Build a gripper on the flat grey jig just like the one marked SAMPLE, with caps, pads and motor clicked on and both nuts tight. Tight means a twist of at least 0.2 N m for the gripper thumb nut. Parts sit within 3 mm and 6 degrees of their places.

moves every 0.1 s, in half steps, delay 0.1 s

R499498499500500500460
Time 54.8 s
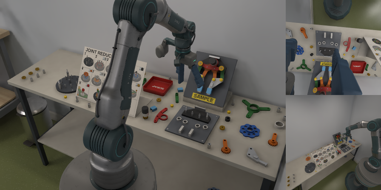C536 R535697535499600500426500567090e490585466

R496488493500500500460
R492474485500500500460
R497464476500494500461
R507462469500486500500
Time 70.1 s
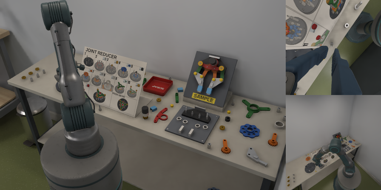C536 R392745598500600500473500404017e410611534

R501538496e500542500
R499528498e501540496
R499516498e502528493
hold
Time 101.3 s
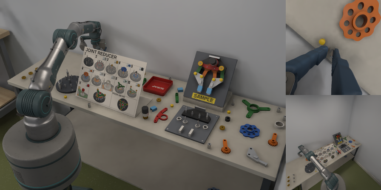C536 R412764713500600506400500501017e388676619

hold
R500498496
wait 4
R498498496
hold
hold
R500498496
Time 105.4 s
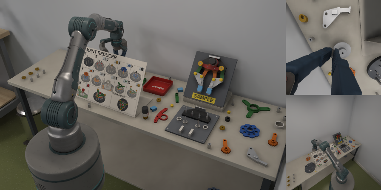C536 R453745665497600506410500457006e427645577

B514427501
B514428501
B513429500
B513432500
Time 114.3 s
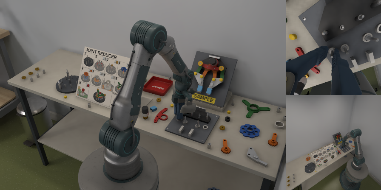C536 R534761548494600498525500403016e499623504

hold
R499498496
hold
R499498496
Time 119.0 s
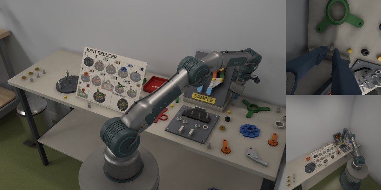C536 R611753577484598509449500414017e544672518

hold
hold
R500508500
R501518502
R501524502
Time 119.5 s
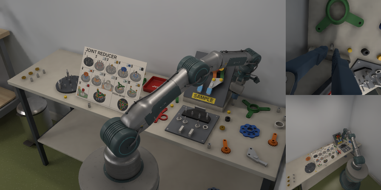C536 R611754577484598509449500414017e544673518

R498524501
R496528498
R496532498
R498526501
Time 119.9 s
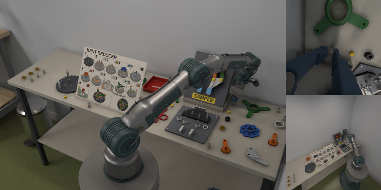C536 R612759577484598509449500414017e545674519

R499516503
R498506501
hold
hold
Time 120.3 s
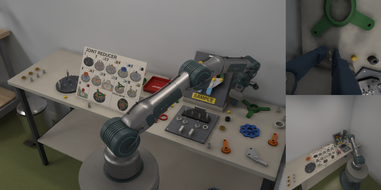C536 R612764577484598509449500414017e546677519

hold
R496496500500500500483
hold
hold
hold
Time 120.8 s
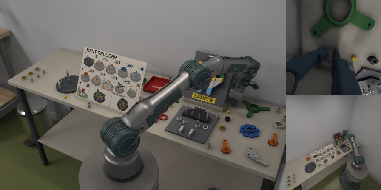C536 R612764577484598509449500414007e546677519

hold
hold
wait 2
R496482498
R496462498
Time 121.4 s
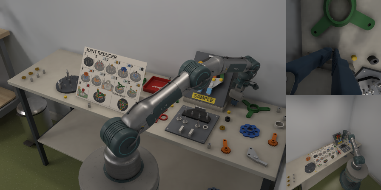C536 R612764577484598509449500414006e546677519

R496436498
R496418498
R493396495500504500500
R484384488500506500500
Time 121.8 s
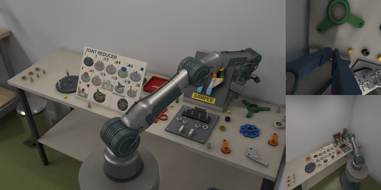C536 R612748577484598509449500414006e544670518

R472384477500510500500
R463398466500514500500
R452426455500522500500
R442454443500528500500
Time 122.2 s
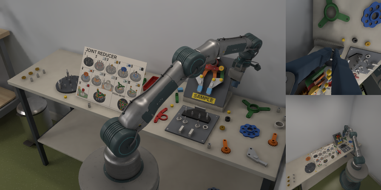C536 R606729572486598511442501419006e538657513

R426480428498534501500
R415490417498538501500
R410496411499540501500
R409498409500542500500
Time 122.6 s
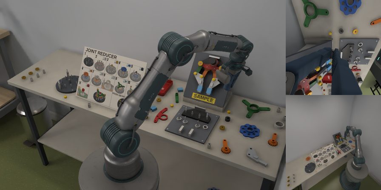C536 R589725555489598515421501439006e519631498

R408506410497542500500
R412514412497540501500
R421538424497534501500
R437562437499528502500
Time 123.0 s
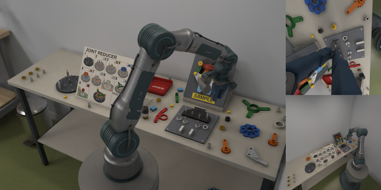C536 R574728539494598517408501461006e506621488

R454588454499522502500
R469600468499514502500
R480596482498508501500
R490580493
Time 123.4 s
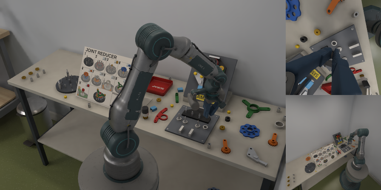C536 R565746530495598517403500474006e504619485

R495556497
R498536499
R498516499
hold
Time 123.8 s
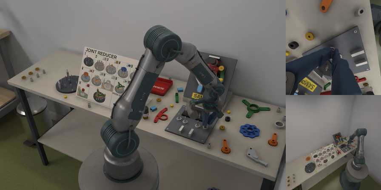C536 R565758530495599516403499475006e511623489

hold
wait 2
R499498502
R499500502
R499504502
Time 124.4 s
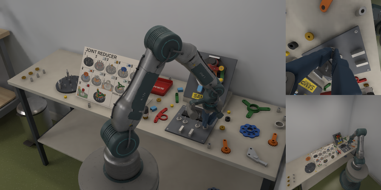C536 R565758530495599516403500475006e511624489

R498508499
R498510499
R498510499
R498510499
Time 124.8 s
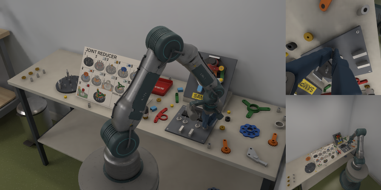C536 R565760530495599516403500475006e513624490

R498506499
hold
hold
R498500499500500500510
R498500499500500500508
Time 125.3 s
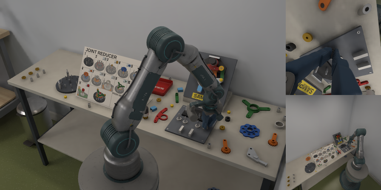C536 R565761530495599516403500475006e514625490

hold
hold
R496498499
R494498498
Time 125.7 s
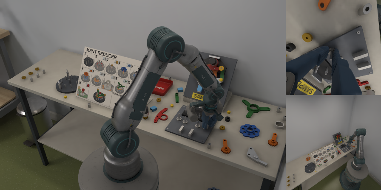C536 R565762530495599516403499475014e514625491

hold
hold
hold
R496480499
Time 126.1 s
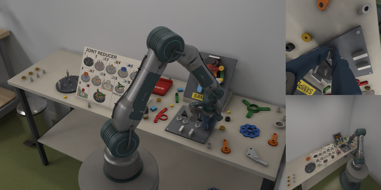C536 R564762530495599516403499475014e513625490

R496458499
R496430499
R494416498498500499513
R485420500498502499500
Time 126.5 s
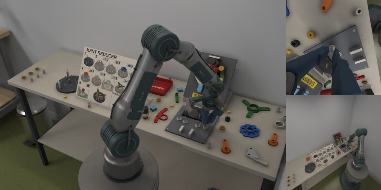C536 R564752530496599517403500475014e509622488

R472436503498504499500
R464462511496504499500
R459484525494506499500
R453498549492508500500
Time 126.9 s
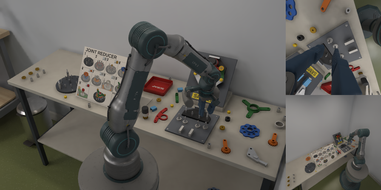C536 R559741531497599514403500478027e498617484

R450498575490510500500
R447498599488512498500
R444498616488514498500
R445498625488514498500
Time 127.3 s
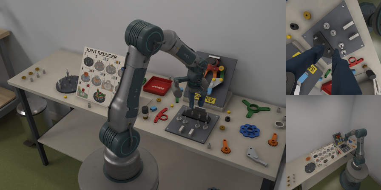C536 R549741548499600506401500486027e495618491

R448498628488514498500
R449498629488514501500
R453498630488514501500
R458498630490514501500
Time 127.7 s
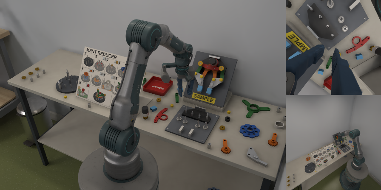C536 R537741578500600495400500497027e495626512

R468500625492514500500
R483506608494510500500
R496516590496506500500
R502538562498504502500
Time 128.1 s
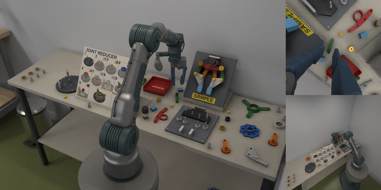C536 R533742599500599489400501504027e496635526

R504554538
R505554514
R502538504502500500500
R500520498
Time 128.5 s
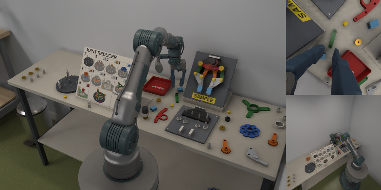C536 R534752606499599487400500505027e498646536

hold
hold
hold
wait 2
R504496496
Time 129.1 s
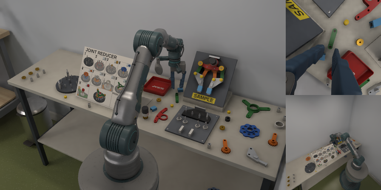C536 R533754606499599488400500505027e499647537

hold
R504498496
hold
hold
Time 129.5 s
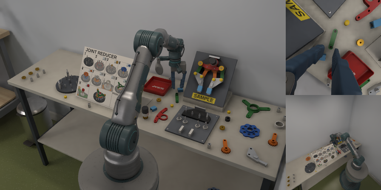C536 R534754606499599488400500505027e499647537

R500506494
R501518490
R502532492
R502538496
